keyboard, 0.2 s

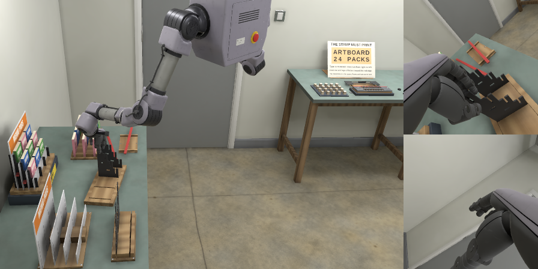R -21 567 2187, -26 80 53, -77 -51 39, 96, tips 15 -12 123, 26 105 124, 5 106 125, -16 106 122, -40 102 103. L -407 1013 1582, 0 100 5, -6 5 -100, 16, tips 15 -31 124, 22 -62 125, 5 -62 125, -12 -63 122, -32 -64 109. Base. Camera 1189, 3 50 87, 100 -6 0

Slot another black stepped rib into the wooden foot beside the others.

L> r12
